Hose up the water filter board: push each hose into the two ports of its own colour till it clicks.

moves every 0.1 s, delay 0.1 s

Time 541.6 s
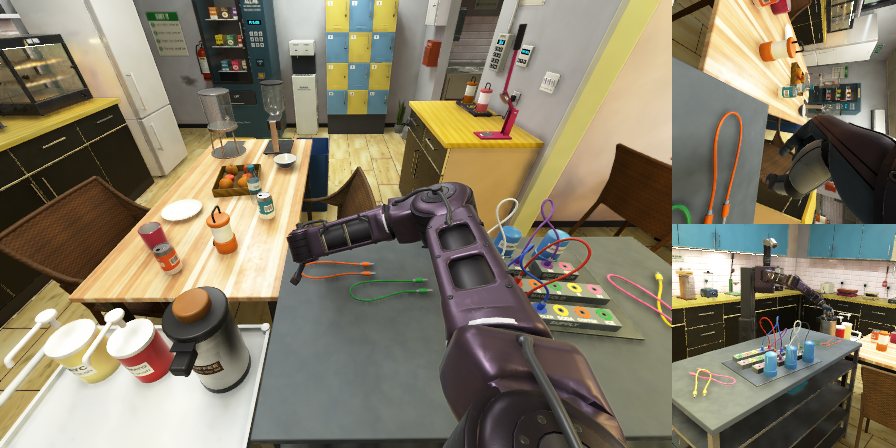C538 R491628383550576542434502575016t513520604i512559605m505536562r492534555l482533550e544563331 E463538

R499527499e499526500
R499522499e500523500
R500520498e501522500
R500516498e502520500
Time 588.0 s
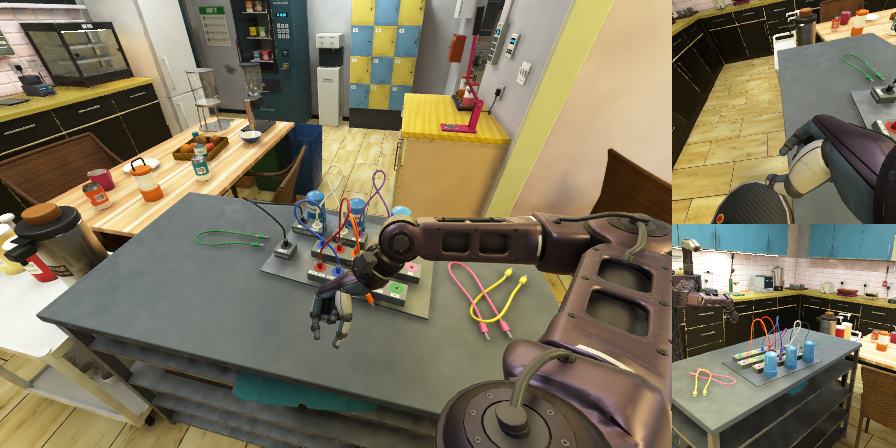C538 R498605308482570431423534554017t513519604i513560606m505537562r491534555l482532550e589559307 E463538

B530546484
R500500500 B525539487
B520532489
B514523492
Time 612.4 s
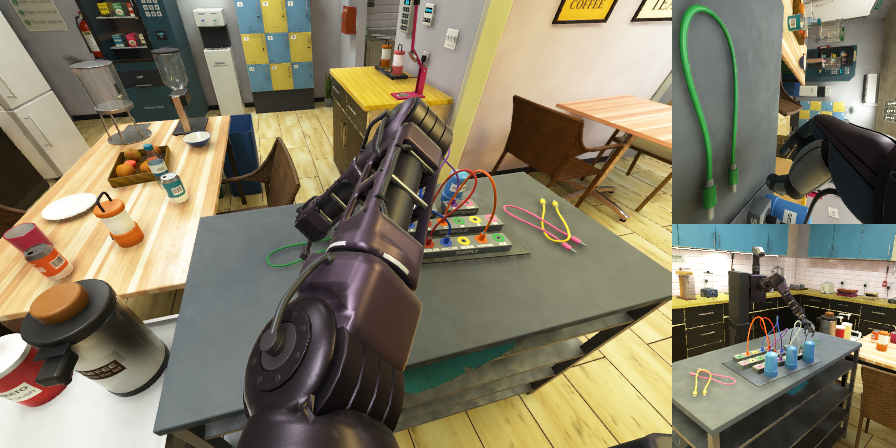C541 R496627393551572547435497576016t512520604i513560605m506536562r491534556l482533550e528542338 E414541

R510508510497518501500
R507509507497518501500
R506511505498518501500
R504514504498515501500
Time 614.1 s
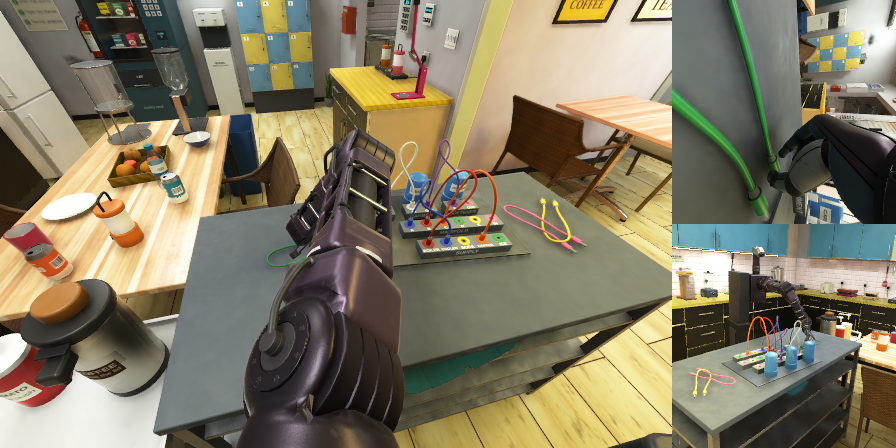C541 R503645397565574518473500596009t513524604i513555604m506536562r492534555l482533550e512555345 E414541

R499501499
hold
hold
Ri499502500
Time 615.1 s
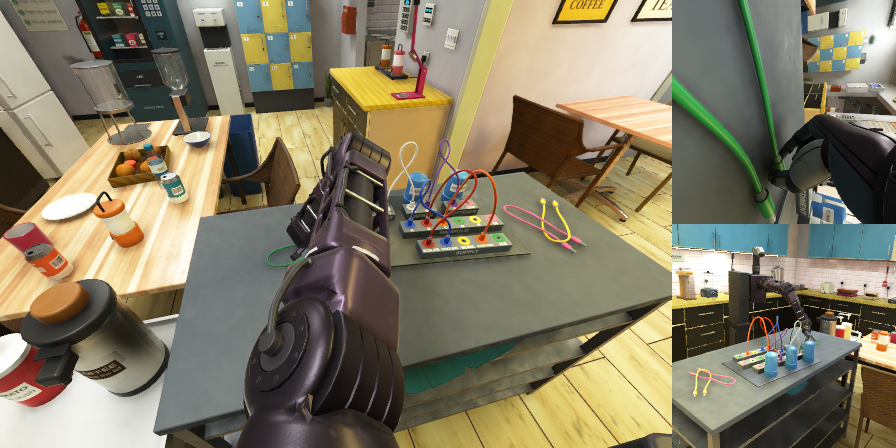C541 R503646397565574518473500596007t512526605i513554605m506536563r492534556l482533550e511556345 E414541

Ri501495500
Rt501504499i501495499r500500499
Rt501511496i502488496m500500498r500500498l500500499
Rt502518493i503482492m500500497r500500497l500500498
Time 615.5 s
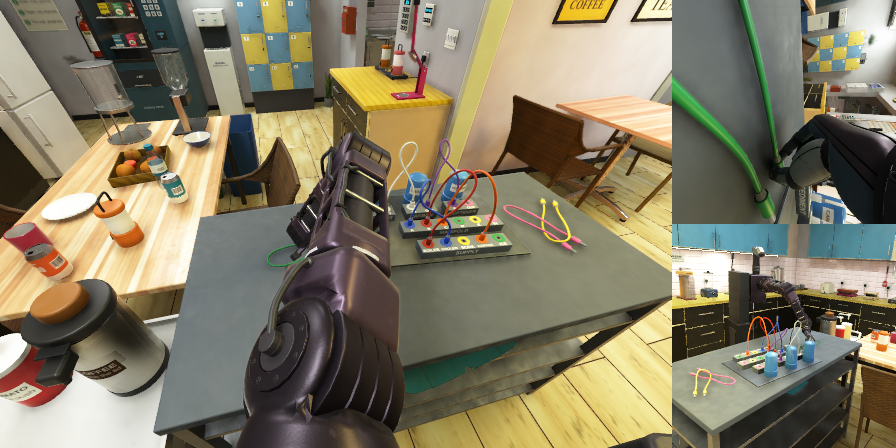C541 R503646397565574518473500596003t512528605i513552606m506536563r492534556l482533550e511556345 E414541

Rt502516494i503484493
Rt501510496i502490496m500500497r500500498l501500498
Rt501508497i501492497m500500497r500500498l501500498
R499498498r500500498
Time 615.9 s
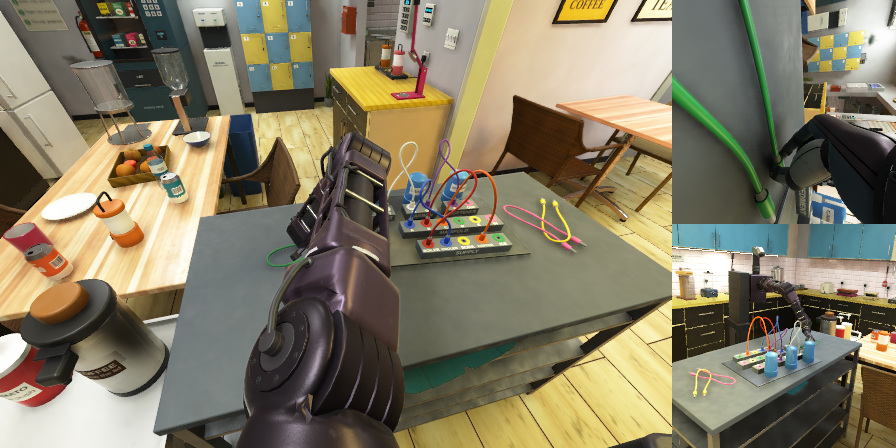C541 R503646397565574518473500596002t512529604i513550605m506536560r492534553l482533548e511556345 E414541

R499494499m500500497r500500498l500500498
R499488499i501492498r500500498l500500498
R500484499
R500485499m500500498r500500498l500500498
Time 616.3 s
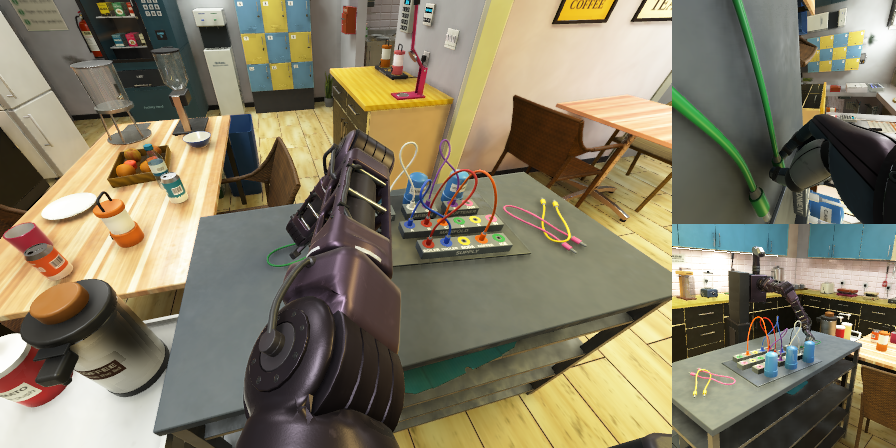C541 R502644397565574518473500596003t513528604i513551605m506537556r492534551l483533546e512555344 E414541

hold
hold
Rt501508498m500501498r500501499l500501499
hold
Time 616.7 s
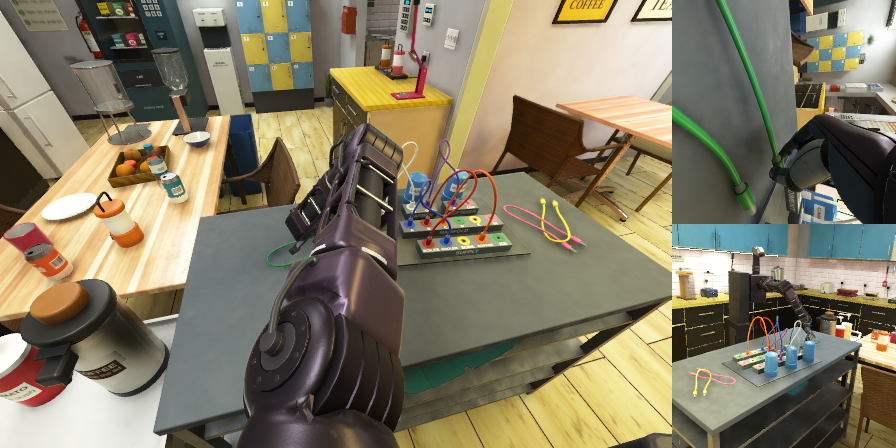C541 R502640397565574518473500596003t513529604i513551605m506537554r492534549l482533544e515553344 E414541

Rt501511497i502489496
Rt501512496i502488495r499501499l500501500
Rt501513496i502487496
hold
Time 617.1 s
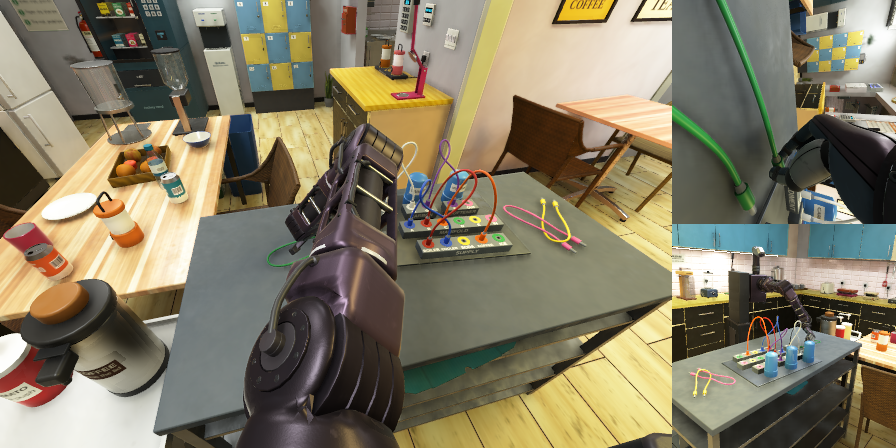C541 R502640397565574518473500596003t513528604i513550605m506538553r492535548l482535543e515553344 E414541

R497497497
R494492493
R490490489499499503500
R485491485497497507500e513496497
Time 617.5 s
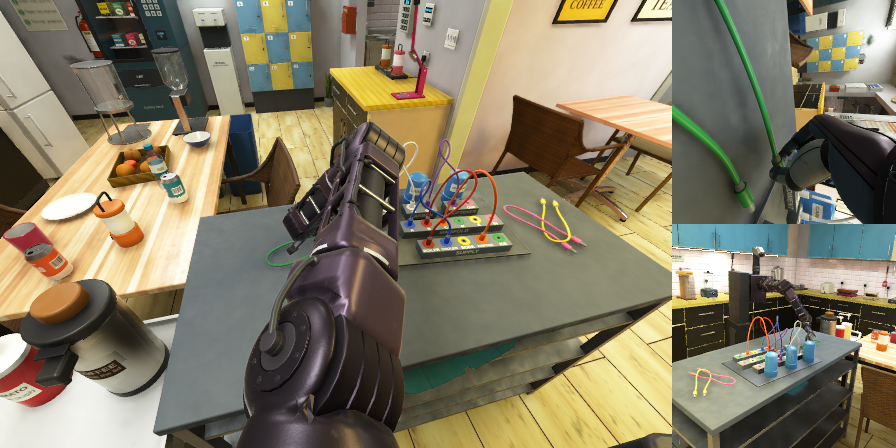C541 R501639396565574518473500596003t512529604i513550606m506538553r491535548l482535543e515552344 E414541

R484492484496496512500
R486494485495495516500
R488495487494495517500
R488496487493495517500t502514495i503486494r500501499
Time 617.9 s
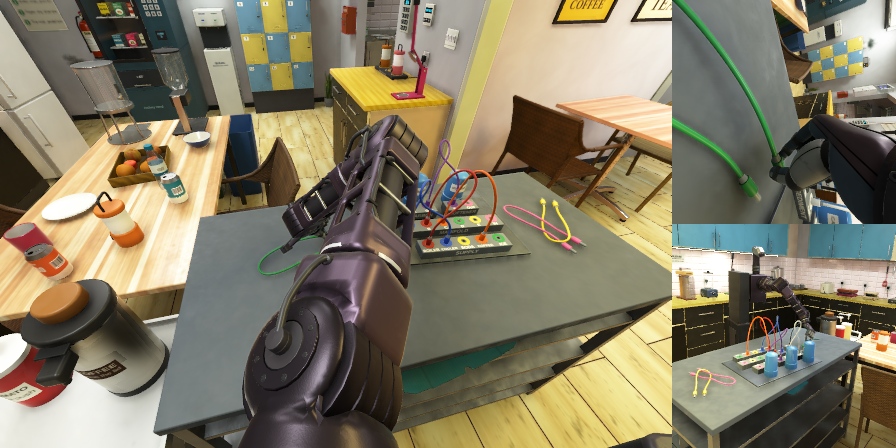C541 R494636390548586517467500594003t512529604i513550606m506538553r491535548l482535543e522549342 E414541

R487496487493495517500t501512496i502487495
R488495487493495517500
R488493487492494518500t501513496
R489492488492494517500
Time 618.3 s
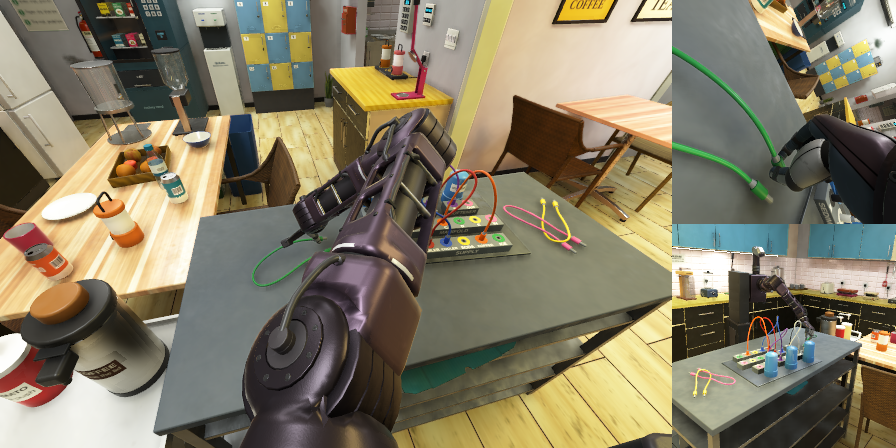C541 R488635384524596510460500592003t512529604i513550605m506538553r491536547l482535543e531545338 E414541

R490490489492495517500t502514495i503486495
R490488490491495517500t502513496i502488496
R491487490491495516500t502514495i502486495
R492486491491495516500t502513496i501487496
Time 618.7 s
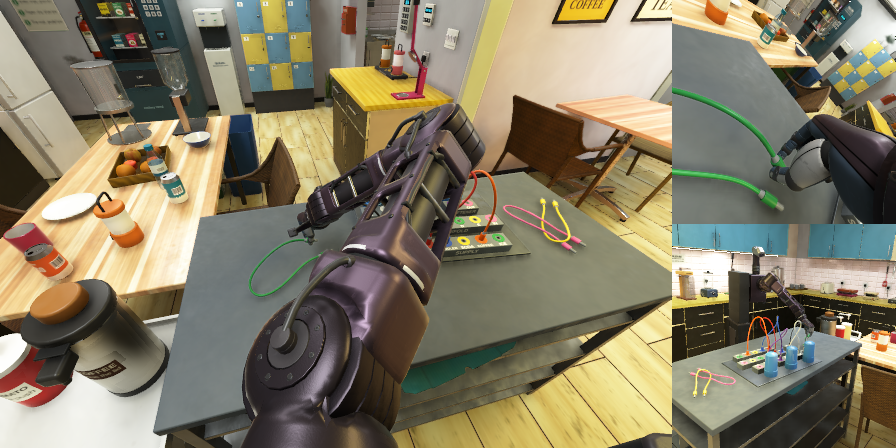C541 R483631380499600499453500588003t512529604i514550605m506538553r491536547l482535543e537542334 E414541

R493485492491495516500
R493484493490494516500i502487495
R493484493490494516500
R493484494489495516500
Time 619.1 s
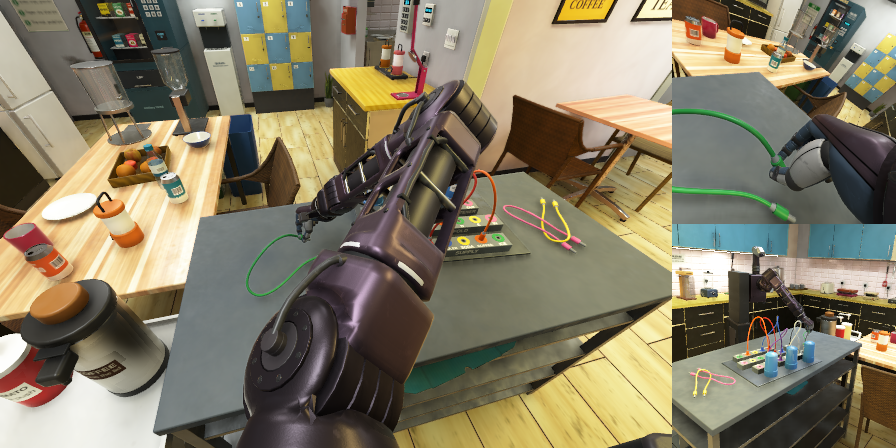C541 R480624377477596485446500584003t512529604i513550606m506538553r491536547l482535543e537535332 E414541

R494484494489495515500
R495484494489494515500
R496483494488494515500
R496483494488494515500
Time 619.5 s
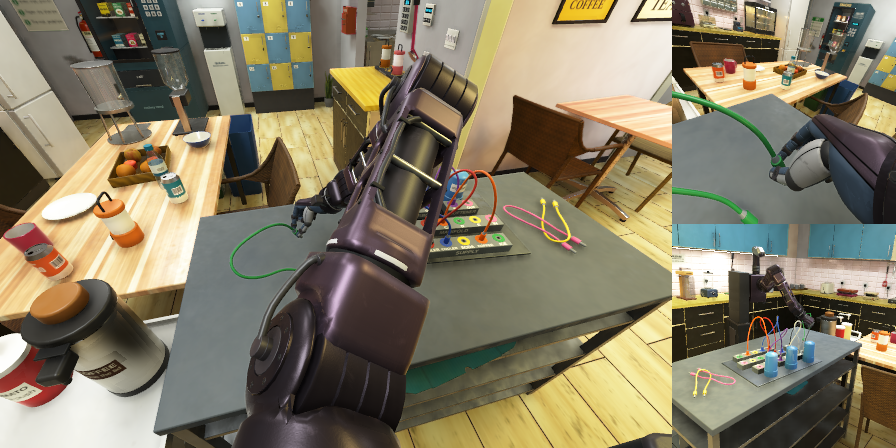C541 R477616374457583466438500579003t512528605i513550605m506538553r491536547l482535543e529529334 E414541

R496483495488495515500
R496483496488495514500
R496480495488494512500
R495474494490492510500
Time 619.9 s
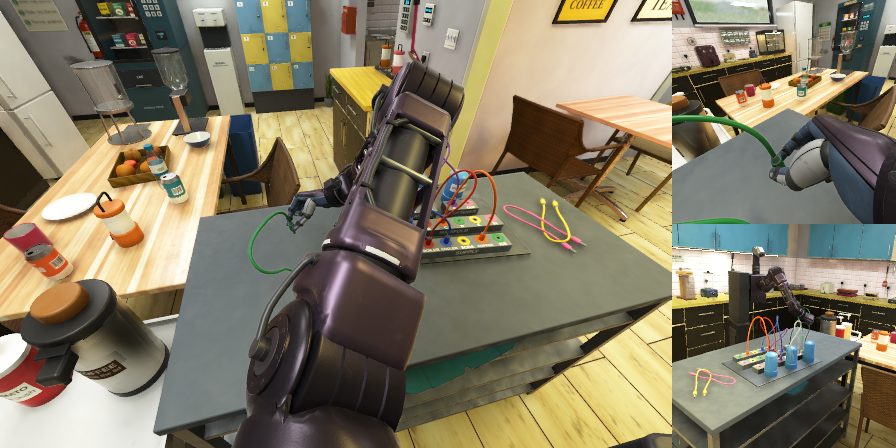C541 R476609372445568451433500574003t512528605i513550605m506538553r491536547l482535543e527530335 E414541

R492466492494489507500
R489457489497487503500
R487451484499485501500t503516494i503486494
R484452480500485500500t504519492i503483493
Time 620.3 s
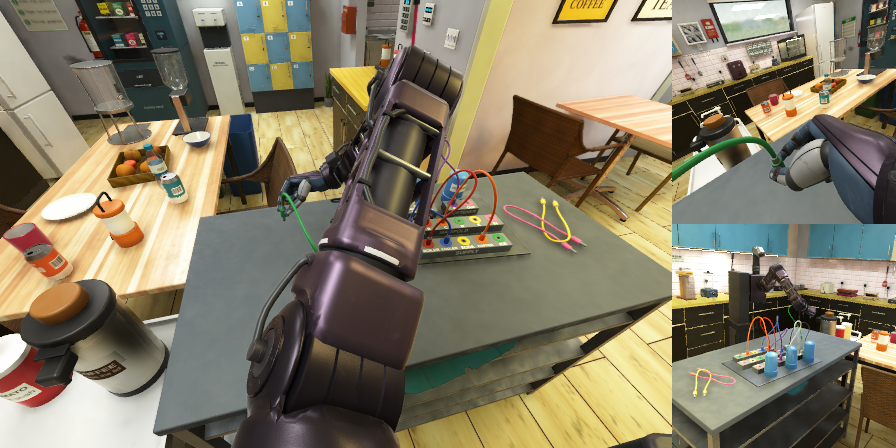C541 R473594368450559437422500562003t512528605i513550605m506538553r491536547l482535543e526527334 E414541

R481456475500485500500t504522491i503481492
R478463470499485500500t505524489i504478490
R477473468499486500500t505526488i503476488
R478484470500489500500t508526488i501475487
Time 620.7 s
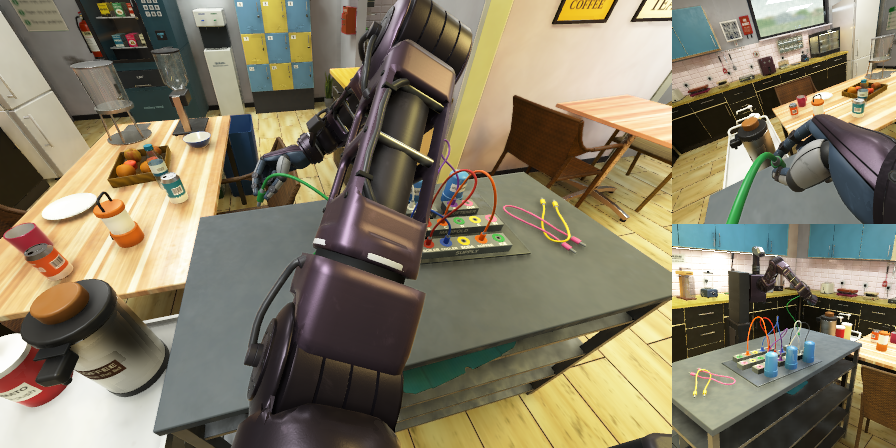C541 R465576357465559427410501544001t509530604i516549605m506538553r491536547l482535543e522515330 E414541

R484493478500493501500t511526488
R492498490
R498500497500499500500t510524489i504479490
Rt507517494i502486495l500500499
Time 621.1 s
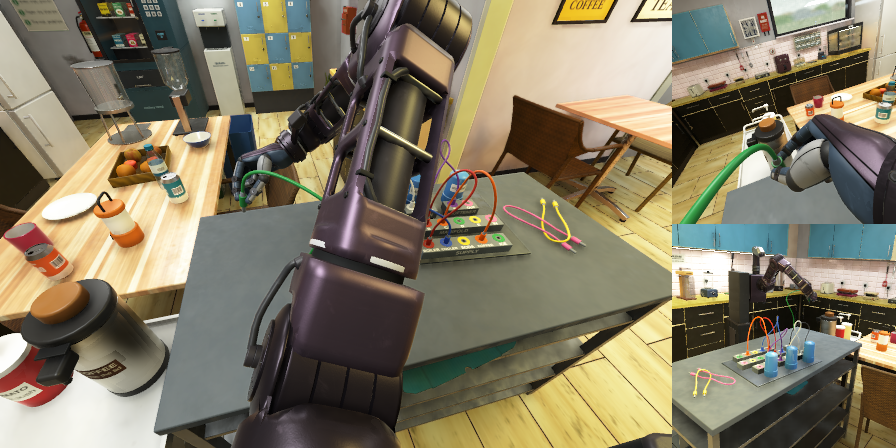C541 R460574350472559425406500535002t512529604i513549605m506538553r491536547l482535543e520512328 E414541

Rt505514495i502490496
hold
Rt502513496i502489496
Ri502488496 B499500500
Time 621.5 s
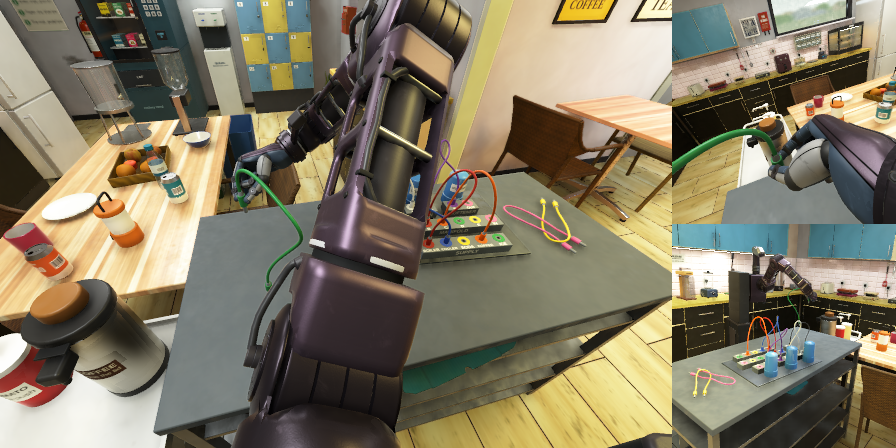C541 R460574350472559425406500535003t515529604i513551605m506538553r491536547l482535542e520512328 E414541

B494498498
B485494495
B474489492
B464485489
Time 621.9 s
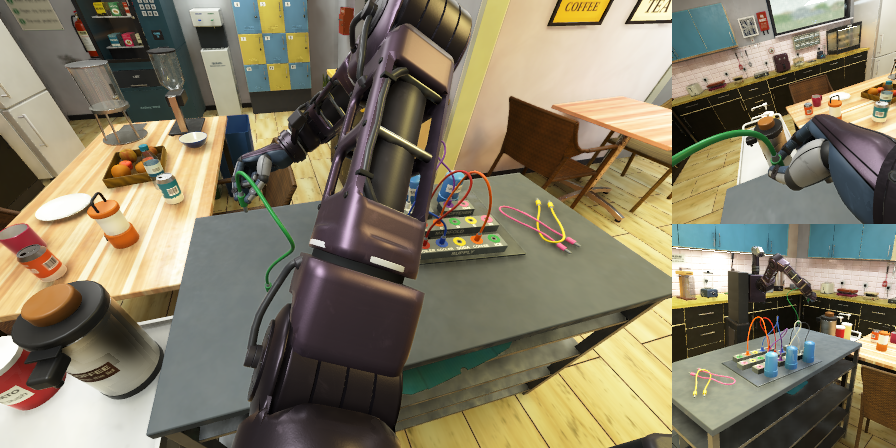C541 R461574350472560425406501535003t514529605i514551605m506538553r491536547l482535542e520512328 E414541

B455482486
B448479484
B444477482
B441476481
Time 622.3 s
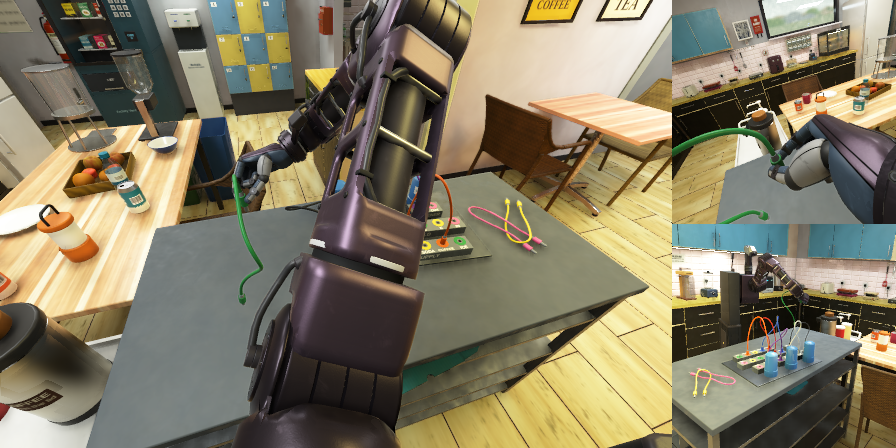C541 R460574350472559425406500535003t514529605i514551605m506538553r491536547l482535542e517512327 E414541

B440476481
Rt501513496 B440477482
B444478482
B450480484
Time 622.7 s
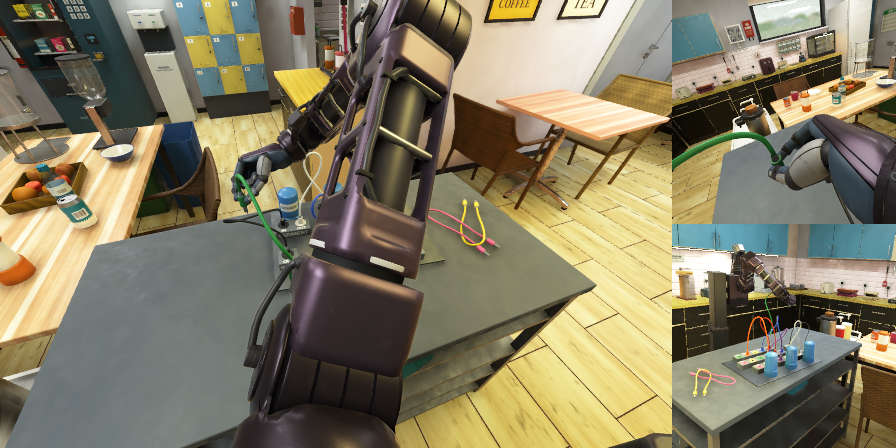C541 R460574350472559425406500535003t514529605i514551605m506538553r491536547l482535542e516512327 E414541

B457483487
B466486489
B475489492
B486494495
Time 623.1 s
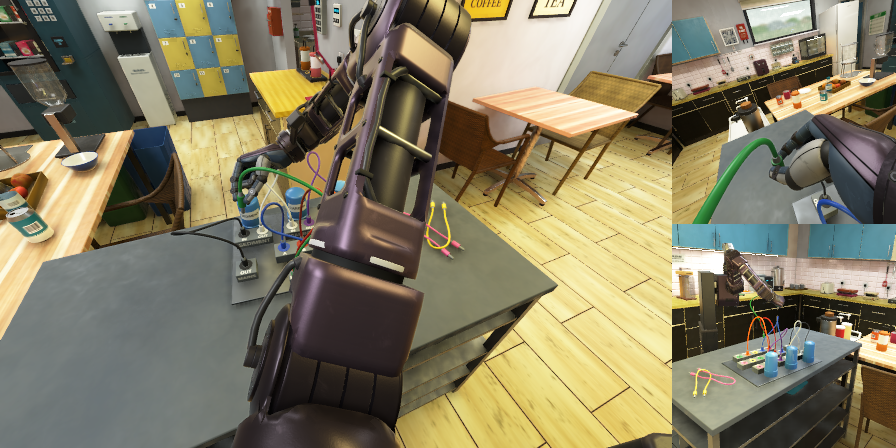C541 R460574350472559425406500535003t513529605i514551605m506538553r491536547l482535542e517512327 E414541

B493497498
B492496498
B484490495
B474484491
